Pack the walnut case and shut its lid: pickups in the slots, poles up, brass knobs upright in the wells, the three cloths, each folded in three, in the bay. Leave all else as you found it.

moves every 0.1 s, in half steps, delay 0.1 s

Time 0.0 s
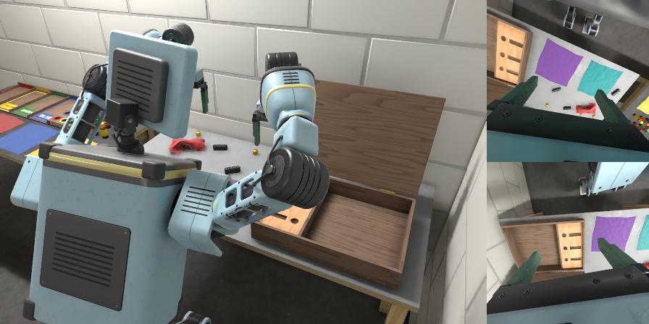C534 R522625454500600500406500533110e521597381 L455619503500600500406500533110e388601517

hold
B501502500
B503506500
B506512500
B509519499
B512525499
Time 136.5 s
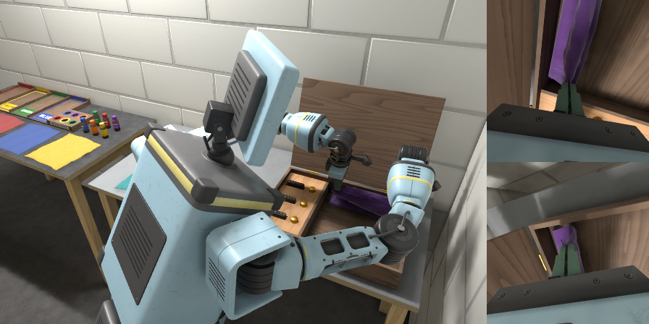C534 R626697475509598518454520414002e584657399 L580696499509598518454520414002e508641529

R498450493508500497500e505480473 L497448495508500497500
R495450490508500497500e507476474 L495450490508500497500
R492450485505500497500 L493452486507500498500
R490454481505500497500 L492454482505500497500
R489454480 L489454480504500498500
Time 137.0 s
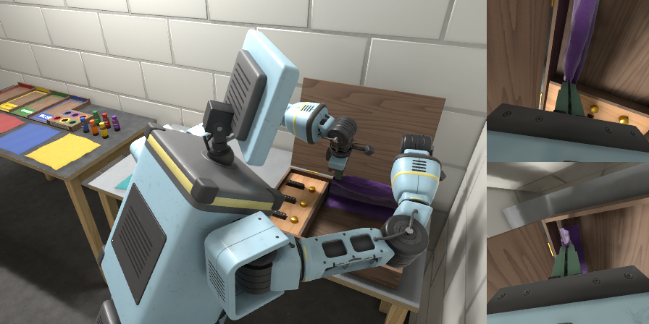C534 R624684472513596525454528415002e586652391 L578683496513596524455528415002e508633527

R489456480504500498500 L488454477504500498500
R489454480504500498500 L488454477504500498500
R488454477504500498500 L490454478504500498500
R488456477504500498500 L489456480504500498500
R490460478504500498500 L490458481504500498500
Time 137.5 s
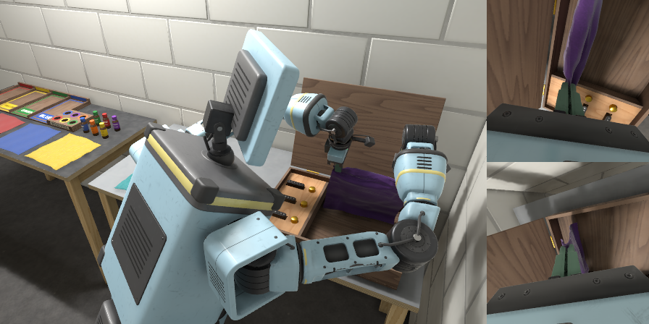C534 R621671466515595528455532417002e587649385 L575670490515595528455531416002e507626523

R490464484 L492464482504500498500
R493470486501500498500 L493470486
R495478490501500498500 L495478490
R497486492 L495484493501500498500
R498492496
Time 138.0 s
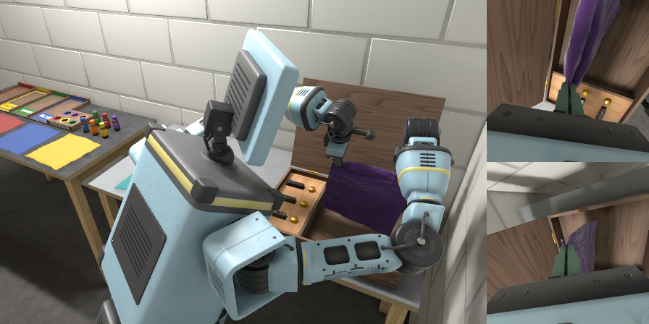C534 R619664463516594530455534417002e587646381 L573663486516594530456534417002e507622521

hold
hold
R500500500501500498500
R500500500
hold
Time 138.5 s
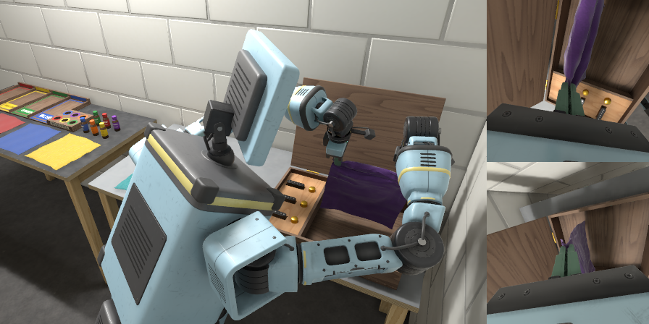C534 R619664462516594530455534417002e587646381 L573662486516594530456534417002e507621521

hold
hold
hold
hold
hold
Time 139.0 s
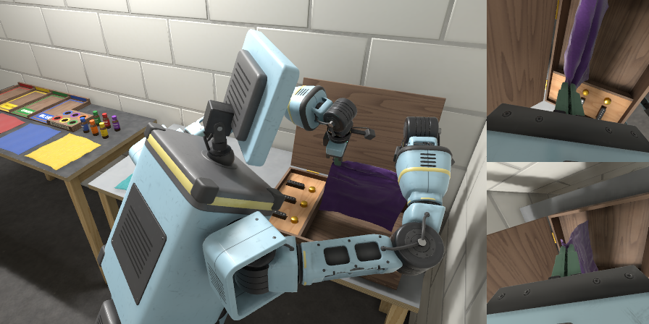C534 R619664462516594530455534417002e587646381 L573662486516594530456534417002e507621521

hold
hold
hold
hold
hold
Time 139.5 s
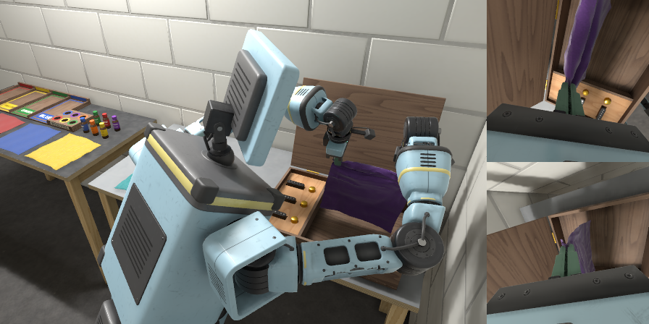C534 R619664462516594530455534417002e587646381 L573662486516594530456534417002e507621521

hold
hold
hold
hold
hold
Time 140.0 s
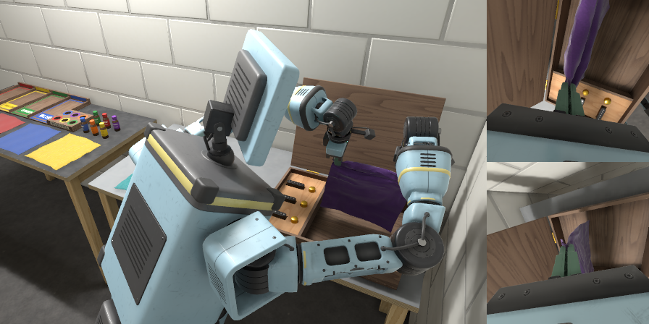C534 R619664462516594530455534417002e587646381 L573662486516594530456534417002e507621521

hold
hold
hold
hold
hold
